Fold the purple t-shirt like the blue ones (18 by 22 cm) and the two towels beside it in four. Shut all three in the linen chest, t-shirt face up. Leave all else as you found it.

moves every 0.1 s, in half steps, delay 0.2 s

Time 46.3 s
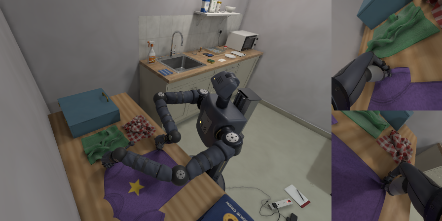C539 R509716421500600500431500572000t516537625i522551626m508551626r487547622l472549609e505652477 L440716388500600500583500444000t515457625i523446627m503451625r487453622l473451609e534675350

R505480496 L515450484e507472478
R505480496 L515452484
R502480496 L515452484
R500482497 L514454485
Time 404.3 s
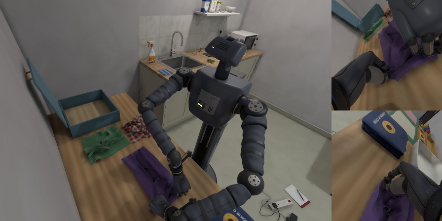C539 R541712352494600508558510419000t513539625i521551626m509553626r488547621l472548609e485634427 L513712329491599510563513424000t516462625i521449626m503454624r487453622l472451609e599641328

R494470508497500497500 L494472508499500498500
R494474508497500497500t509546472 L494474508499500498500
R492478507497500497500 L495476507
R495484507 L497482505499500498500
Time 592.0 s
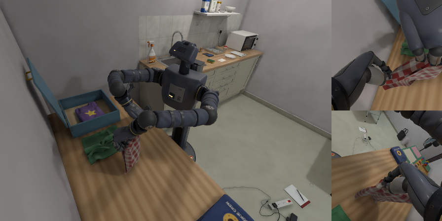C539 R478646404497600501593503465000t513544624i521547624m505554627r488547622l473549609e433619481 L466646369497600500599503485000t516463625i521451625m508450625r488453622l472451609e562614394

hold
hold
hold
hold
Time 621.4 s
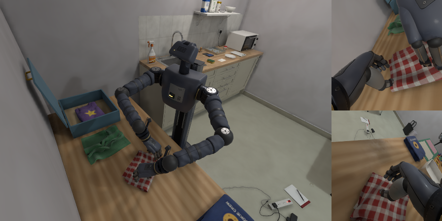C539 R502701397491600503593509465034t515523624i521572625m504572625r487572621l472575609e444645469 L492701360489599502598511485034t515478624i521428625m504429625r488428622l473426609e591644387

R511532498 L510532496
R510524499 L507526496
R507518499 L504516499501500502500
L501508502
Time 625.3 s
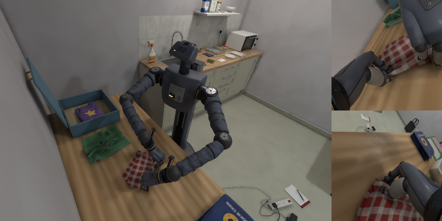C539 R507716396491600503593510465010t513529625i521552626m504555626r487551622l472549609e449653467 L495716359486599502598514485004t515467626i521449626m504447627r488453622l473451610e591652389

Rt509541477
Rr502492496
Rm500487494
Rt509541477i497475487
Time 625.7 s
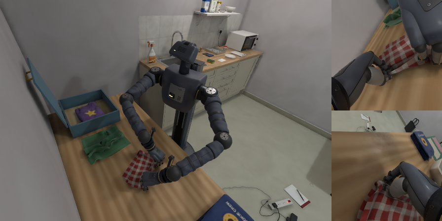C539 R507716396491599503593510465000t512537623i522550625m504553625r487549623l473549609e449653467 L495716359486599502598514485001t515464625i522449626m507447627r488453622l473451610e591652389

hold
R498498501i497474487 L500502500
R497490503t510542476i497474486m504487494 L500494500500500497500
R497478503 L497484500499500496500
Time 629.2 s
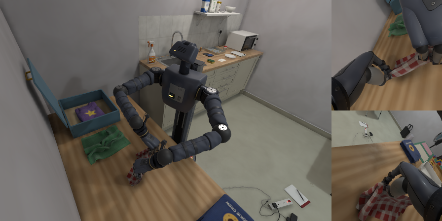C539 R498691399496600502593505465000t511537624i521548625m509552626r487547622l473549609e439642473 L486692363496600501599505485000t516463625i522449626m507447627r488453622l473451610e584636387

R476446512500500497500 L474444512
R476446512500500497500e483474514 L475442511500500497500
R478444511499500498500e484468519 L477442510500500497500
R479442513 L479442510
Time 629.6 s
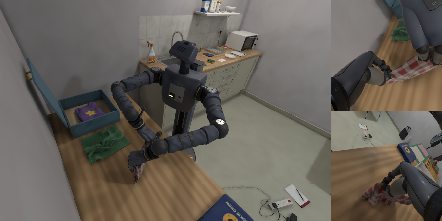C539 R492679401498600501594503465000t511537624i521548625m509552626r487547622l473549609e435637476 L480679365497600500599503485000t516463625i522449626m507447627r488453622l473451610e579630388

R481444514500500497500 L479442513
R481444511 L481442511499500498500e475464508
R481444511 L481442511
R482442513 L481440511
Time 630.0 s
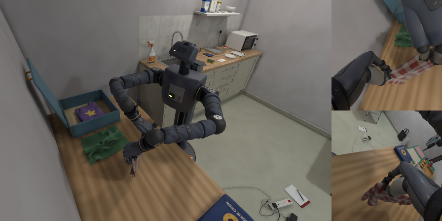C539 R487665404499600500594501465000t511537624i521548625m509552626r487547622l473549609e432630480 L475665368499600500599501485000t516463625i522449626m507447627r488453622l473451610e572621389

R485444513 L484442512
R486448512 L485448510
R488456510499500498500e495474512 L488456508500500497500
R491466508e497478508 L491466505
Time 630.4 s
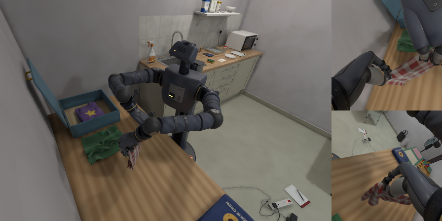C539 R483653407499600500594501465000t511537624i521548625m509552626r487547622l473549609e431625482 L471653370499600500599501485000t516463625i522449626m507447627r488453622l473451610e568616392

R494478505 L494476505
R497488503 L497488503
hold
hold
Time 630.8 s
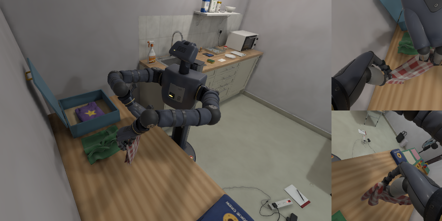C539 R482647408500600500594500465000t511537624i521548625m509552626r487547622l473549609e430621483 L469647372500600500599500485000t516463625i522449626m507447627r488453622l473451610e565613393

hold
R501500502
hold
L502500499
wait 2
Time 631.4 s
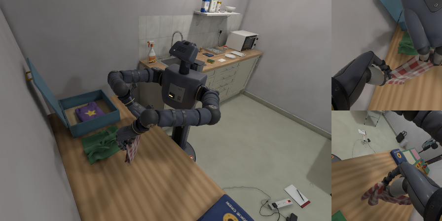C539 R482647408500600500594500465000t511537624i521548625m509552626r487547622l473549609e430621483 L469647371500600500599500485000t516463625i522449626m507447627r488453622l473451610e565613393

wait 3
R494494500500504500500 L500494497
R486488499500510500500 L500488494500496500500
R477480498500514500500 L499480493500494500500
R470476499500516500500 L499476490500492500500
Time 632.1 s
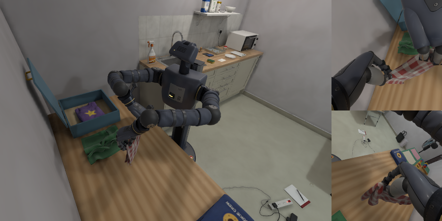C539 R481647408500600500593500463000t511537624i521548625m509552626r487547622l473549609e430621484 L470647371500600500599500485000t516463625i522449626m507447627r488453622l473451610e565612393

R467474499500518500500 L501474489498492501500
R469474498500518500500 L500474487498492501500
R472476498500518500500 L501476486500492500500
R475480498500516500500 L502480487500494500500e494484508
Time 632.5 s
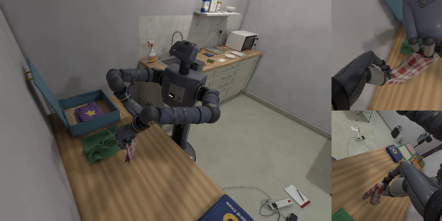C539 R475642407500600500588500452000t511537624i521548625m509552626r486550623l473549609e428618487 L469642369500600500600500491000t516463625i522448626m507447626r488453622l473451610e564610394

R480484501500512500500 L502484490499494498500
R486488502501508502500 L503488492
L503494492
R497498503
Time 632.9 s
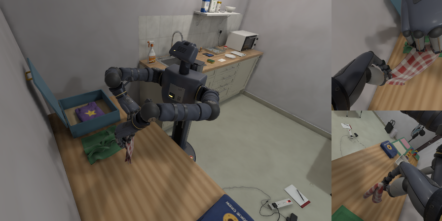C539 R471638406501600500583499444000t511537624i521548625m509552626r486552624l473549609e428617488 L469638368500600501600500495000t516463625i522448626m507447626r488453622l473451610e563608395

hold
R498500504500502500500
hold
hold
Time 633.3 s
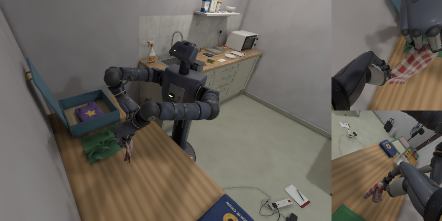C539 R470637406500600500582500443000t511537624i521548625m509552626r486553624l473549609e428616488 L469637368500600501600500496000t516463625i522448626m507447626r488453622l473451610e563607396

hold
hold
hold
hold
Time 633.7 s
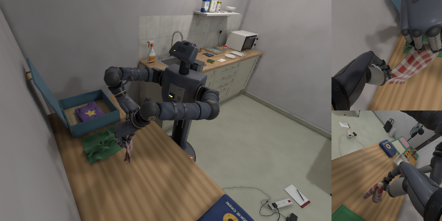C539 R470637406500600499582500443000t511537624i521548625m509552626r486553624l473549609e428616488 L469637368500600501600500496000t516463625i522448626m507447626r488453622l473451610e563607396

hold
hold
hold
hold
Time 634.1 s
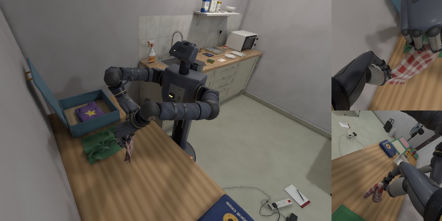C539 R470637406500600499582500443000t511537624i521548625m509552626r486553624l473549609e428617488 L469637368500600501600500496000t516463625i522448626m507447626r488453622l473451610e563607396

R498500501501498502500 L503500497498496501500
R499500498500492500500 L503502500
R500502497500490500500 L503502500500496500500
R497502497500490500500 L501502502500496500500
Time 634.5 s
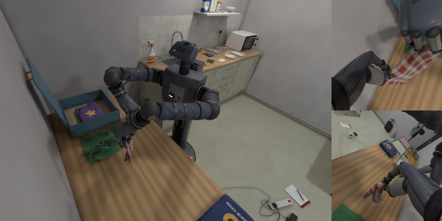C539 R470638406500600500583500445000t511537624i521548625m509552626r486552624l473549609e428616488 L469638368500600500600500497000t516463625i522448626m507447627r488453622l473451610e563607395

hold
hold
hold
B500500499
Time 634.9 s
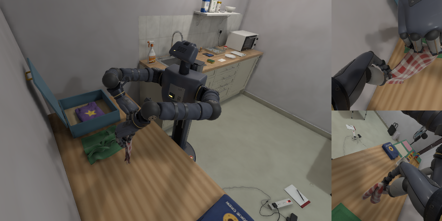C539 R470638405500600499587500450000t511537624i521548625m509552626r486549623l473549609e429617486 L469638368500600500600500499000t516463625i522448626m507447627r488453622l473451610e565607395

R500500500 B500500494
B500500485
B500500475
R495498504 L497498503 B500500465
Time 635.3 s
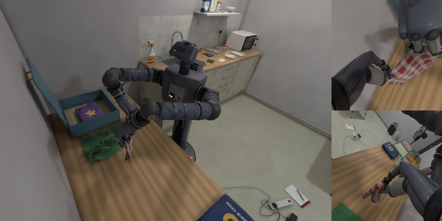C539 R469638406500600500586500449000t511537624i521548625m509552626r486549623l473549609e429617486 L468638369500600500600500498000t516463625i522448626m507447627r488453622l473451610e564607395

B500500456
R495498504 L497498503 B500500448
B500500442
L500500503 B500500436
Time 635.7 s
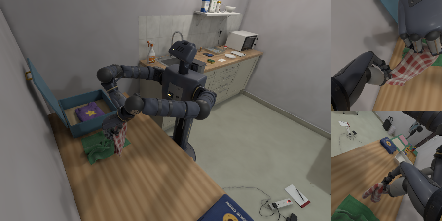C539 R454638418500600500578500438000t511537624i521548625m509552626r486549623l473549609e426617504 L448638382500600500599500484000t516463625i522448626m507447626r488453622l473451610e546607395

B500500430
B500500426
L498498501 B500500423
R500500503 B500500422
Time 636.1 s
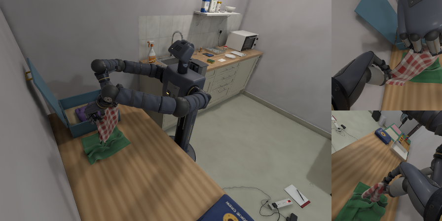C539 R435638441500600500563500422000t511537624i521548625m509552626r487549623l473549609e427617531 L422638407500600500593500464000t517463625i522448626m507447626r488453622l473451610e520607398

B500500421
B500500422
B500500424
B500500428
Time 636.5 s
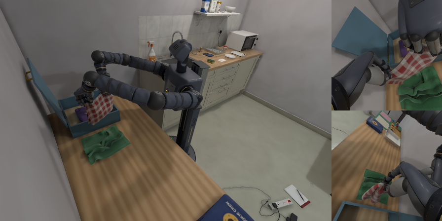C539 R420638471500600499542500409000t510537624i521548625m509552626r487549623l473549609e434617561 L399638442500600500582500442000t517463625i522448626m507447626r488453622l473451610e493607409

L502500499 B500500433
R503498500 B500500439
B500500445
B500500452
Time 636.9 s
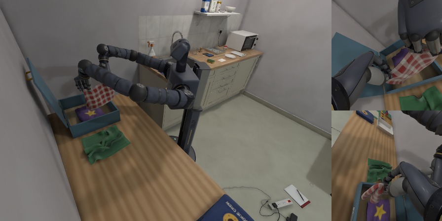C539 R414638497500600499525500403000t510537623i521548625m509552626r487549623l473549609e443617579 L388638472500600500569500428000t518463625i522448626m507447626r488453622l473451610e476607420

L502500496 B500500461
R500500497 B500500470
B500500480
R502500496502500499500 L500498494 B500500490
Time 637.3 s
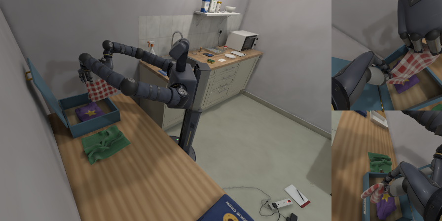C539 R413638517500600499510499401000t510537623i521548625m509552626r487549623l473549609e455617597 L383638496500600500558500418000t518463625i522448626m507447626r488453622l473451610e461607434

L500498494 B504500493
B514500484
L497502500 B528499468
R491504508 L490506506 B541498453
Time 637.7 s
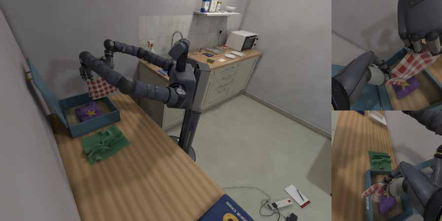C539 R413638520500600500507500400000t510537623i521548625m509552626r487549623l473549609e456617598 L382637500500600500555500417000t518463625i522448626m507447626r488453622l473451610e458607436

L488508510 B549498445
B553497442
Re504494505 B552497441
B546498448
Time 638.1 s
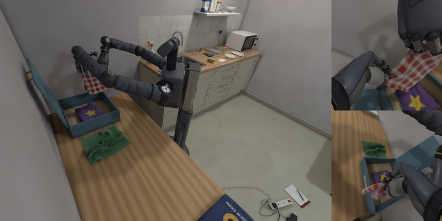C539 R392638546500600500490500400000t510537623i521547625m509552626r487549623l473549609e450617616 L359638532500600500540500408000t518463625i522448626m507448626r488453622l473451610e423607456

B535498461
B522499474
B509499492
R508494491 L506492489 B501500510
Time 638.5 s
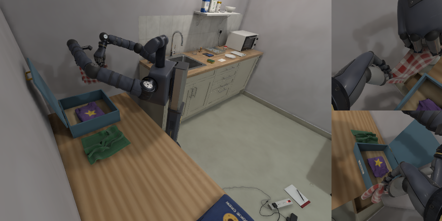C539 R381639568501600499477500403000t510537623i521547625m509552626r487549622l473549609e448617629 L346639558501600500528500404000t518463625i522448626m507448626r488453622l473451610e400607474

B499500527
L502496490501498502500 B499500543
R495502497 L495504494500498500500 B500500555
B500500562
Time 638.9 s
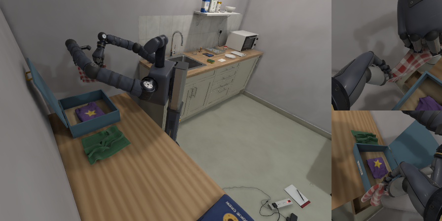C539 R380637560500600500482500402000t510537623i521547625m509552626r487549622l473549609e444616627 L346637548500600500533500406000t518463625i522448626m507448626r488453622l473451610e402607470

R500500497 B500500565
L503496497 B500500563
B500500556
B500500545
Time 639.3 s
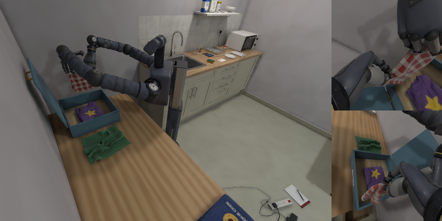C539 R374638530500600500504500400000t510537623i521547625m509552626r487549622l473549609e421616608 L343638511500600500553500415000t518463625i522448626m507448626r488453622l473451610e417607445

R500500506 L498500504 B500500530
L500500506 B500500513
R501498507 L501500507
hold
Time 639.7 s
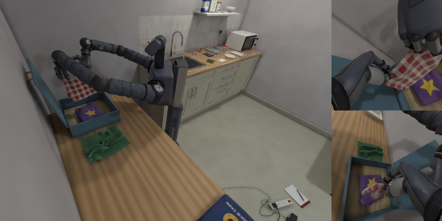C539 R374638516500600500514500401000t510538623i521547625m509552626r487549622l473549609e413616598 L345638494500600500562500421000t518463625i522448626m507448626r488453622l473451610e425607436

R501500504
hold
hold
hold
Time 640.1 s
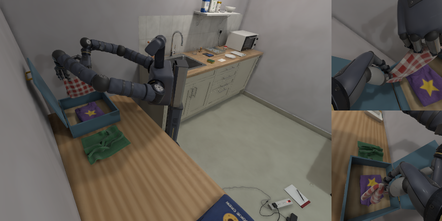C539 R374638518500600500514500401000t510538623i521547625m509552626r487549622l473549609e414617599 L345638496500600500561500421000t518463625i522448626m507448626r488453622l473451610e425607436

hold
hold
L500500500
hold
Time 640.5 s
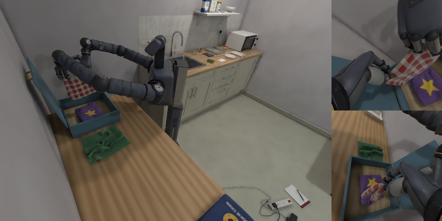C539 R374638518500600500514500401000t510538623i521547625m509552626r487549622l473549609e414617599 L345638496500600500561500421000t518463625i522448626m507448626r488453622l473451610e425607436

hold
hold
hold
hold
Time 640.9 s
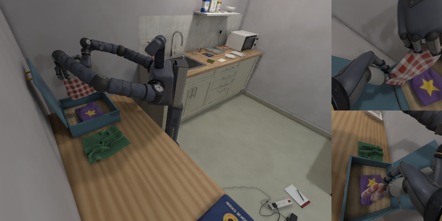C539 R374638518500600500514500401000t510538623i521547625m509552626r487549622l473549609e413617599 L345638495500600500561500421000t518463625i522448626m507448626r488453622l473451610e425607436

hold
hold
hold
hold
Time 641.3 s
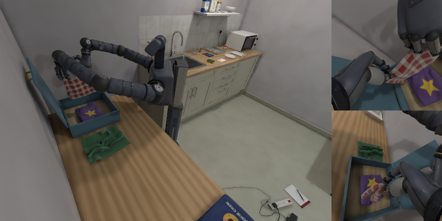C539 R374638518500600500514500401000t510538623i521547625m509552626r487548622l473549609e413617599 L345638495500600500561500421000t518463625i522448626m507448626r488453622l473451610e425607436

hold
hold
hold
hold
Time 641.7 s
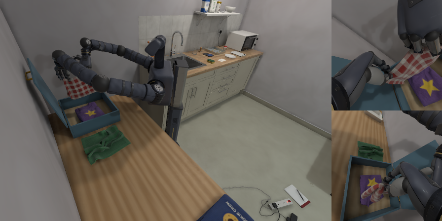C539 R374638518500600500514500401000t510538623i521547625m509552626r487548622l473549609e413617599 L345638496500600500561500421000t518463625i522448626m507448626r488453622l473451610e425607436

hold
hold
hold
hold
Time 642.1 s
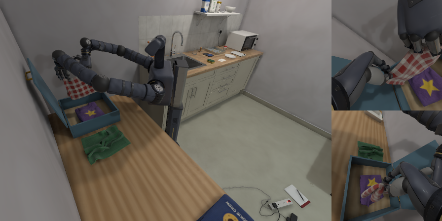C539 R374638518500600500514500401000t510538623i521547625m509552626r487548622l473549609e414617599 L345638496500600500561500421000t518463625i522448626m507448626r488453622l473451610e425607436

hold
hold
hold
hold
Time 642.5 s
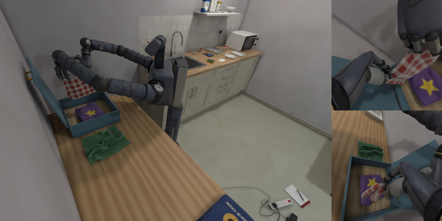C539 R374638518500600500514500401000t510538623i521547625m509552626r487548622l473549609e414617599 L345638496500600500561500421000t518463625i522448626m507448626r488453622l473451610e425607436

R497506505500498500500 L495504504
R491512513500496500500 L491512511
R484520522500496500500 L484522519500498500500
R480526525500494500500 L478528524
R480530525500494500500 L478532524500496500500
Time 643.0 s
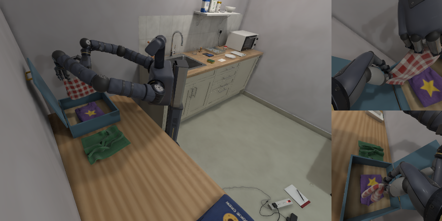C539 R373639519500600500515500401000t510538623i521547625m509552626r487549622l473549609e413618599 L344639496500600500561500421000t518463625i522448626m507448626r488453622l473451610e424608438

R483534523500492500500 L481532521
R486534520500492500500 L484534519498498501500
R487536519500494500500 L486536517498498501500
R489538518500496500500 L489540515500498500500
